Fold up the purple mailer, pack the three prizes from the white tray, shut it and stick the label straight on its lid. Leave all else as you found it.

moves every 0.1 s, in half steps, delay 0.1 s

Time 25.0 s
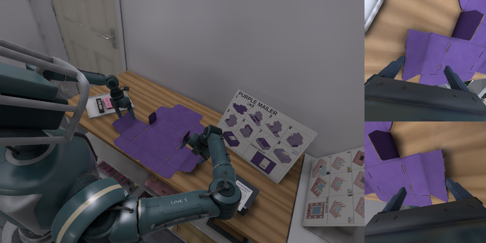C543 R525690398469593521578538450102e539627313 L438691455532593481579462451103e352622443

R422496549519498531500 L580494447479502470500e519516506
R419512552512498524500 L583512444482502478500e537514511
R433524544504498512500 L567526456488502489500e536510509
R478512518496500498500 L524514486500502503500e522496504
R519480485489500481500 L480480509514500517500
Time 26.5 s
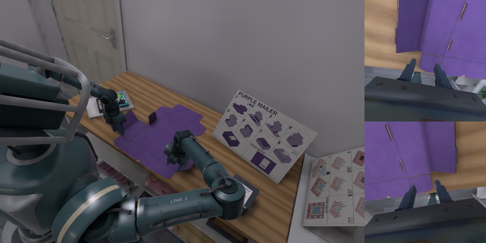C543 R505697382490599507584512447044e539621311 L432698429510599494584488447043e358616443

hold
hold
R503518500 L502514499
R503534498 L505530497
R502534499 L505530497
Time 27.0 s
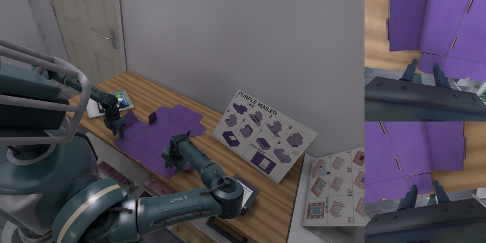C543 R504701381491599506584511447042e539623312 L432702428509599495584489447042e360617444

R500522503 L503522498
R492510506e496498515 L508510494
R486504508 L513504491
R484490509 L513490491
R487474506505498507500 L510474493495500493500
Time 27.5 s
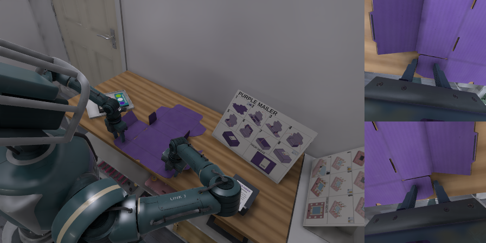C543 R503706381492600505584509447043e538624315 L434706427508600495584491447042e363619445

R487458509509498513500 L511458492492500486500
R484454511514500520500 L516454489488500479500
R479454515514500524500 L521456485485500479500e463494492
R473458517513500522500 L527458483485500479500e475494493
R464460522511500516500 L536460478487500482500
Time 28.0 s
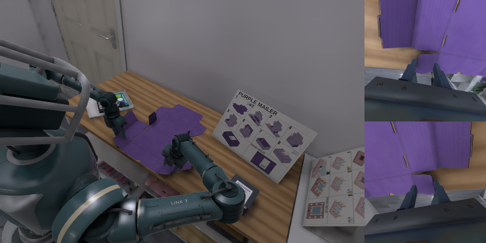C543 R501696383481598512582522448043e539622309 L436696425518598489583478448043e356617443

R461466525509500513500 L537466476492500486500
R484478509 L513478491
R516496489 L482494510
R537516476e504506468 L464516522
R540538474499500498500 L461540525500500500500
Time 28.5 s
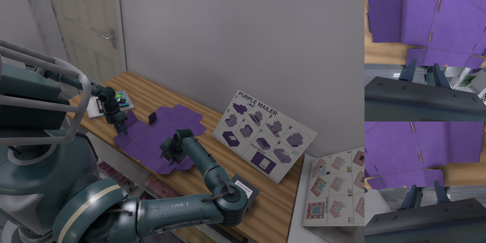C543 R498689385473595517580532449042e540622306 L439689423527595484580468450042e353617442

R526554484 L477554516
R503556498 L497556502
R482542510 L516540489
R472522519 L529522482
R472498519 L527498483501500502500e539488510
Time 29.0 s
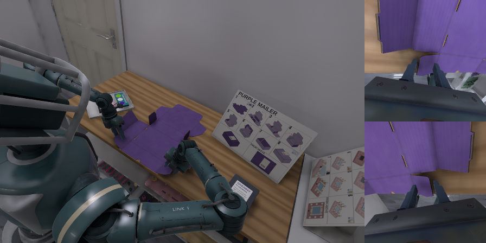C543 R501701382474595517580531449042e540627305 L435701425527595483580468449042e351622442

R476480514 L524480486
R476472514 L523472484
R475474517 L526474482
R471480521498500497500e493480532 L529480482502500503500
R466484521495500493500 L533486481505500507500
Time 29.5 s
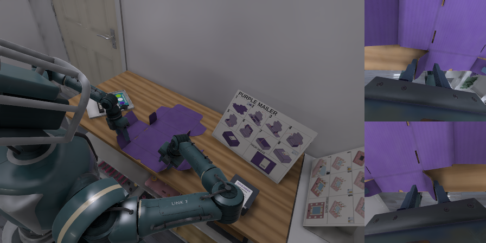C543 R494697387474595517580531449042e539625311 L442697421526595484581469449042e359619444

R458494527494500492500 L542494476506500508500
R453504530495500489500 L547504470506500508500
R456518528497500495500 L544518472e573494500
R464528522501500502500 L536528478
R476530514503500505500 L523530484498500497500
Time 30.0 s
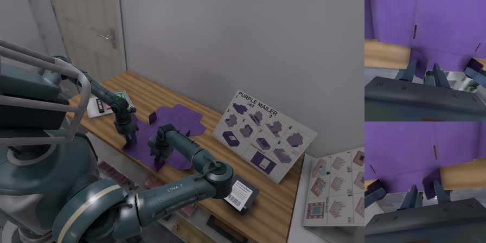C543 R483696394481597512582523448042e534622326 L453697414520597488582477448042e377616445

R487528509 L515528490497500495500
R493520505 L507520495
R497514502501500502500 L503512498
L500506500
hold
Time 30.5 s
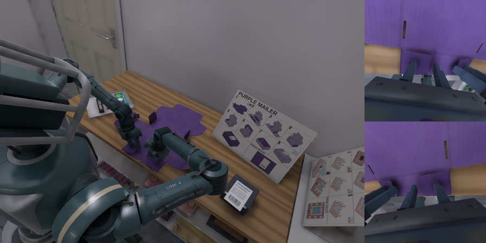C543 R480702396478597514582526448042e533627329 L457703412522597487582474449042e382619445

hold
R502498499 L498498501
R508482494498500497500 L492484506502500503500
R518466490495500493500 L484468511505500507500
R527462483494500492500e506466484 L472462519505500507500
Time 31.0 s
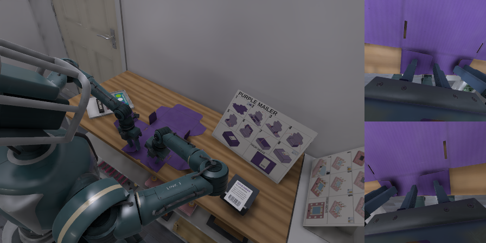C543 R480701396479597513582525448042e533626329 L456702412521597487582476448042e381618445

R536470475494500492500e509466474 L463468524503500508500
R545480471494500492500 L456478528504500509500
R545482473492496489540 L455484529509504513540
R524456496491480480540 L467462516515522519540e504464492
R500430524490460475540 L485438503518542522540e531450488
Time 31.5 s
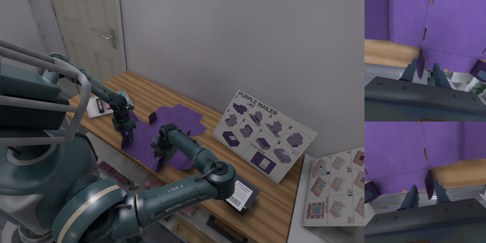C543 R491694390487599508584515448043e535619323 L446694419513599492583485447045e373613445

R481448557500432483540 L496448498513564515540e528462491
R474484582509412499539 L498476497506580508500e512488496
R469504592513404505500 L498492497502586503500e503502500
R467512592516402509500 L498498497501588502500e497502502
R463528590519404506500 L499500498500588500500
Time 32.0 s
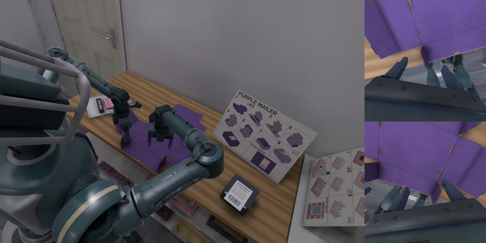C543 R486684405494600506599506510088e527615337 L444684419500600500538500408090e377606443

R461548584521406505500 L497504500500586500500
R460568575523412506500 L497516500500584500500
R461574564523424506500e463562538 L499532498500576500500e505516504
R475550537515456504500 L500560500500556500500
R492518513506484501500 L500578500500536500500
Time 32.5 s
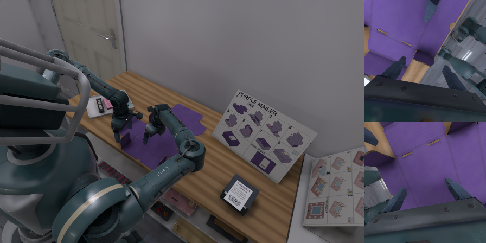C543 R476697426479597513559502581100e517631351 L443688418500600500462500408094e377610444

R500502503 L499554498500518500500
L500518500
hold
L500500500
R500504500
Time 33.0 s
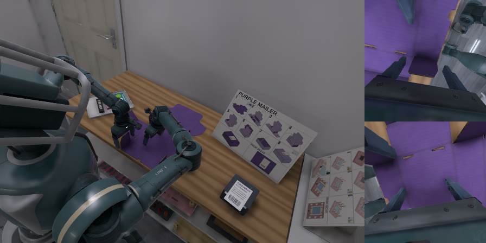C543 R474700428478597514553500585100e516633352 L443698418500600500446500416094e379615445

R501520502 L502500503
R503536505 L502500506500498500500
R502542503 L502502506
R501536502 L502504506
R499528498 L507506510
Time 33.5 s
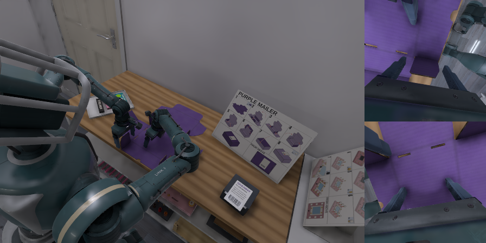C543 R475705429478597514553500585099e515636353 L444699419500600500447500415094e379616445

L511506519
L511494519
L511478516
L513470518
R499528498 L516468526
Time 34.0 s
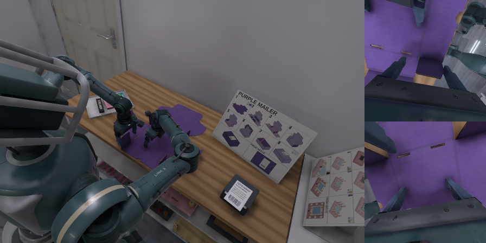C543 R475705429478596514553500585099e515636353 L446697422500600500447500415095e380615445

L517470532e502480496
L521474537
L523480540
L527484542
L528490544
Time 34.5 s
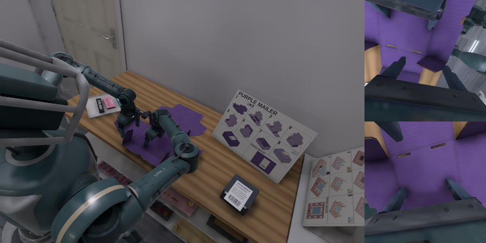C543 R475705429478596514553500585099e515636353 L449689428499600499447499415095e380612444

L527496545
L527502545
L525508543
L523514540
L522520538
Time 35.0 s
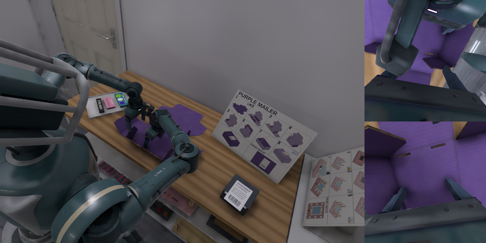C543 R475705429478596514553500585099e515636353 L456687438500600499447499415095e384613444

L519528533
L516530526e516508499
L508526514
L500518503
L489500484
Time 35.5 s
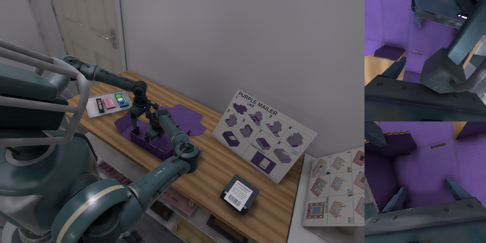C543 R475705429478596514553500585099e515636353 L460689445500600499447499415094e388615444

L478482469
L472470461
L477460467503500498460
L499466496514500492460
R499528498500498500500 L522476531522500487460
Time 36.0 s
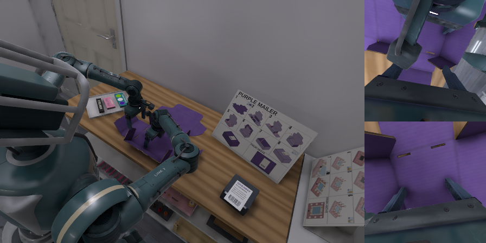C543 R475705429478596514553500585099e515636353 L455683437501600500447501415088e382611444

L536488555524500486460e507486495
L544498569520500486460e515494497
L547504574515500490460e523504498
L546508576511500492460e529512499
L546508576511500492460e530512498
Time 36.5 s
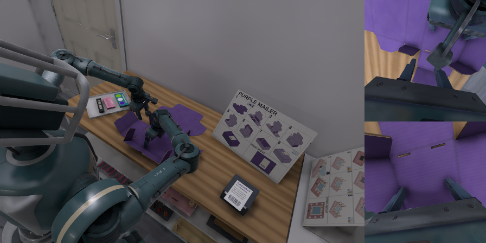C543 R475705429478596514553500585099e515637353 L464679451512597519449523417043e385608443

L544508577513500494466
L546508576513500494500
L545514571510500493500
L538532561507500495500
L529556548503502498500
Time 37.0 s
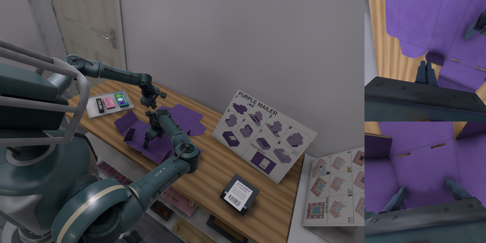C543 R475705429478596514553500585099e515636353 L476681471518594529451534420000e394613442

L519574531500502500500
L511576516497500500500e524538496
L506550508
L502518503498500501500
hold
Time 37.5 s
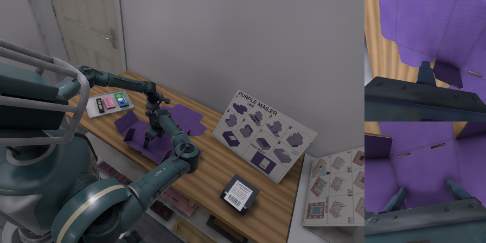C543 R475705429478596514553500585099e515636353 L480697478519594529451535420000e402623441

hold
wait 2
L502504503
L502506503
hold
hold
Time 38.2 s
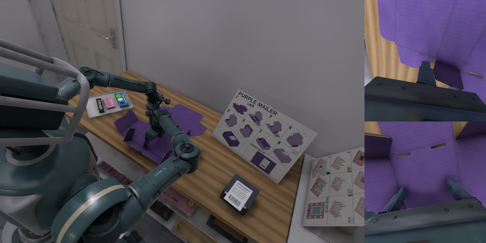C543 R475705429478596514553500585099e515636353 L480697478518594529450534420000e402623441

hold
L500510500
L497516495
L493516490
L492508489
L491500487
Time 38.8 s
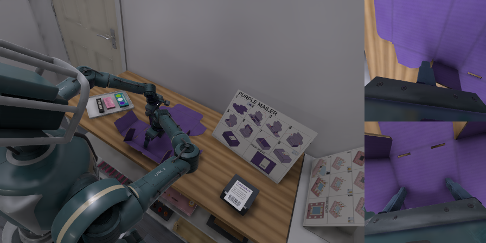C543 R475705429478596514553500585099e515636353 L479698477519594529451535420000e401624441

L490492485
L487486482
L485480479
L483478475
L483478473
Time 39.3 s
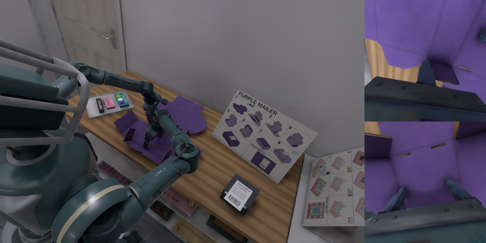C543 R475705429478596514553500585099e515636353 L476693473519594529451535420000e397620442

L480480468
L479484466e477474502
L478490464500502500500
L476496463502502499500
L475500461502500499500
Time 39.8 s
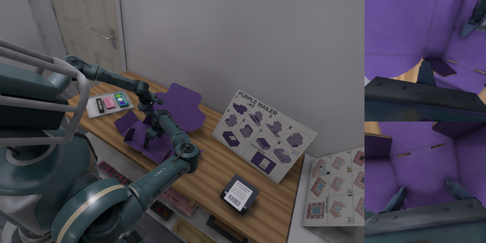C543 R475705429478596514553500585099e515636353 L471687465520593531451537421000e390614443

L475506461503500498500
L476512466509500496500
L478516469513500494500
L482518474511500492500
L485522479508500494500
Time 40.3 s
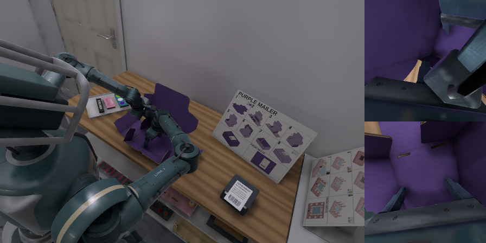C543 R475705429478596514553500585099e515636353 L466688455525588540453547425000e384612444

L492526489505500497500
R499522496499498498464 L495530493
R503488490497500495500
R508448480493500490471
R517414471494500487500e519434489 L495528496
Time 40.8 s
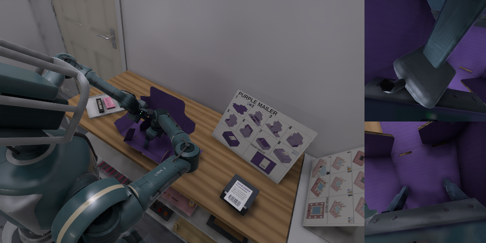C543 R475703427480597512553500585084e515636353 L465689454528585544455553428000e382613444

R525414458491500484500e521432481
R538434442489500484500e527440469 Le509502499
R546452429487500485500e533450457
R553464422488500486500e536458450
R557478421491500487500
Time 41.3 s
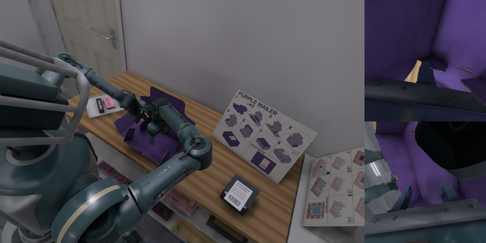C543 R484684412495600504553499585070e522620345 L465689454528585544455553428000e383612444

R563500426494500492500
R566518437
R544518465497500500500
R515508490
hold
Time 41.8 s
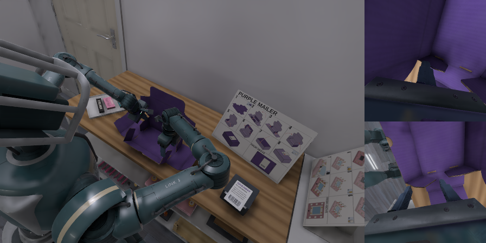C543 R498684397500600501553499585070e532617330 L465689454528585545455553428000e383612444

hold
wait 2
R502504503
hold
R501504504
hold
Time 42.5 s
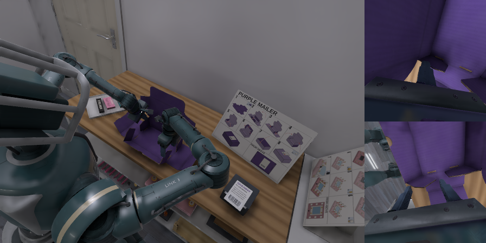C543 R498684397500600500553500585070e532617330 L465689454528585544455553428000e383612444

hold
hold
R502514503
R503524505
R509516513
R515502521
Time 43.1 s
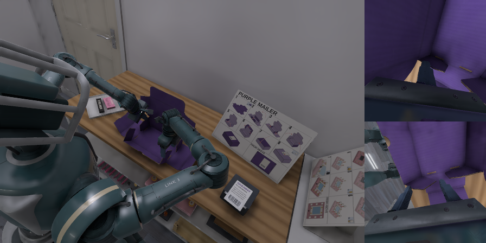C543 R498687397500600500553500585070e532619331 L465689454528585544455553428000e383612444

R517502525e492494513
R518504526e492496513
R518506526
R518508526
R518512526
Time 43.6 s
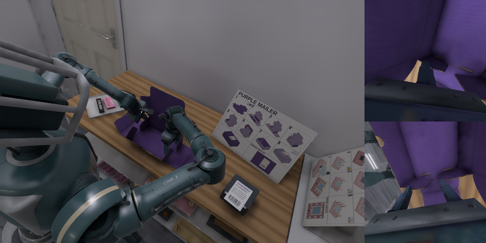C543 R502686403500600500553500585070e530618334 L465689454528585545455553428000e383612444

R517514525
R517516525
R516518523
R513524518
R509528513
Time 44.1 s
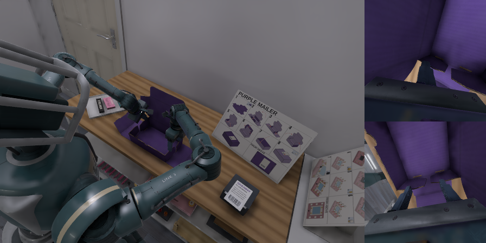C543 R506688409499600500553500585070e528621338 L465689454528585544455553428000e383612444

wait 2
R499520498
hold
L493522493
L479498480493496505500
L459474470488488504530
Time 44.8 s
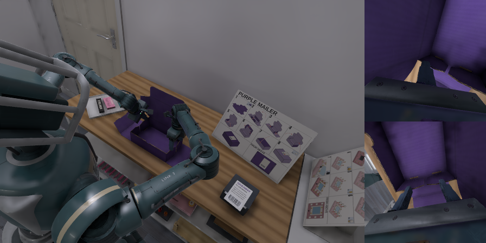C543 R507689411499600500553500585069e527622339 L465689454529585545455553428000e382612444

L442470487477464499500
L432480514467438494500
L428496526463424492500e440506501
L429500528460422491500e440508498
L431500527460424491500e443512496
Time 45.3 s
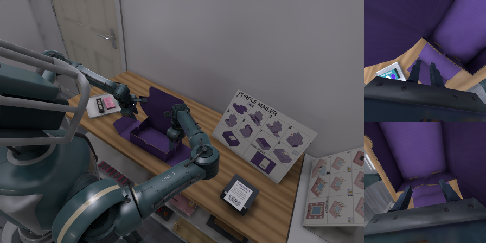C543 R507689411500600501553500585070e527622339 L449684453516593533491534406028e370611444

L431500527460424491500e439516494
L433500527463422492500e440516491
L435502526463424492500
L442506528463428492500
L453516530465434492500
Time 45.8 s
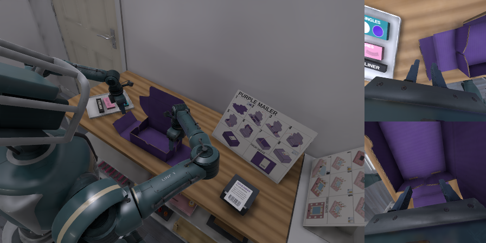C543 R507689411500600501553499585070e527622339 L430683460510599505560498420030e353615442

L482538534478454496500
L508556536489478498500
L513542522
L506516508
hold
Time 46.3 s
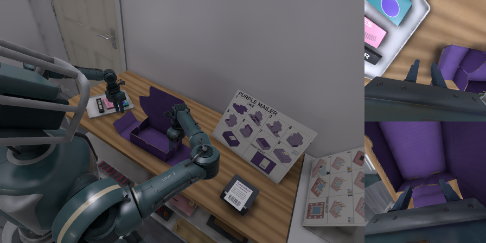C543 R507689411500600501553499585070e527622339 L426693468515598490583482448030e352621442

hold
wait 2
L503498500
hold
L502500499
hold
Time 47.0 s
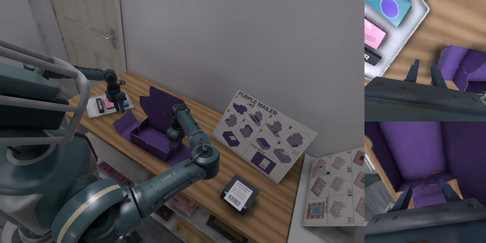C543 R507689411500600501553499585070e527622339 L426692468515598491583482447030e352621442

hold
L507528485500496500500e510500503
L517552471500494500500
L530554467
L543542470
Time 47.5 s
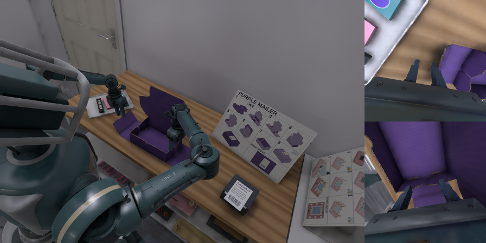C543 R507689411500600501553499585070e527622339 L428699464515598491585482450030e353621443

L545528471
L540526474
L526520482
L513514494
L507486500
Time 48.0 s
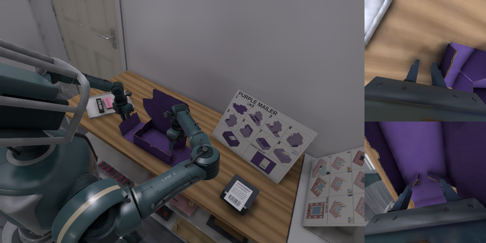C543 R507689411500600501553499584070e527622339 L437704458516598491584482449030e361623445

L508470497
L513462494
L519462492e513480501
L524464488e517474500
L527466486e520480501
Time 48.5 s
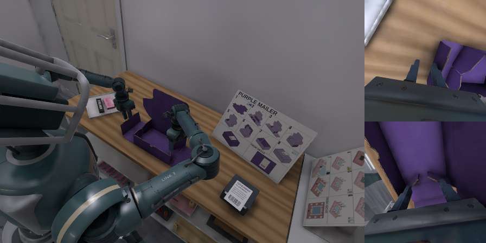C543 R507689411500600500553499585071e527621339 L440695456515598492585482450030e362620445

R498518501 L530470484
L533476481
L537480479
L538486481
L535490483
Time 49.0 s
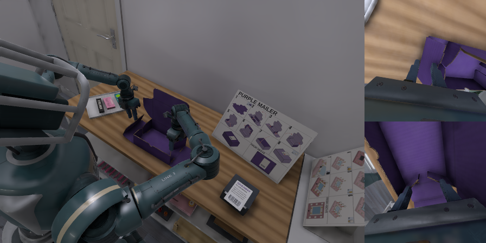C543 R507689411501600500553499585071e527621339 L449688451515598492585483449030e368616445

L532494483498500501520
L535494480
L541490479
L543490477501500502500e541486496
L538500478502500503500
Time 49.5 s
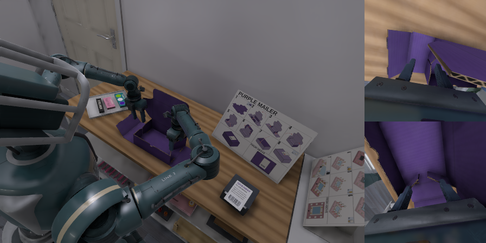C543 R507689411501600501553499585070e527621339 L459685445515599491585483450050e377615445

L527522486505500507500
L512542496508500511490
L501548504519500509500
L495544511529498504500
L495536513540498499500
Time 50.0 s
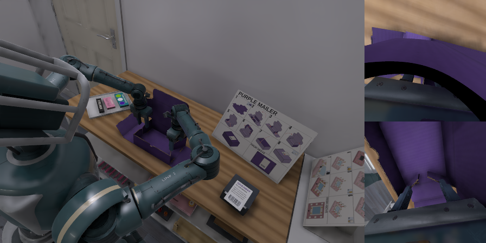C543 R507689411501600501553499585070e527622339 L463693443508600502586494449040e387614444

L498526514548500491486e519478492
L498518514551502489500
L498516514550504487500e515502497
L498512514550506487500e510524503
L499510513546506490504e517538503
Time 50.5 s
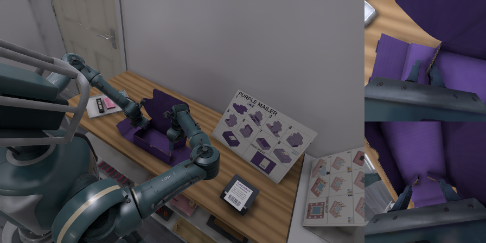C543 R507689411500600501553499585070e527622339 L462699446516588545585511449026e392611442

L500512510533504499500
L499518506517500507503
L497526502508500511500
L501518504505500511500e518518497
L500512503e507516500
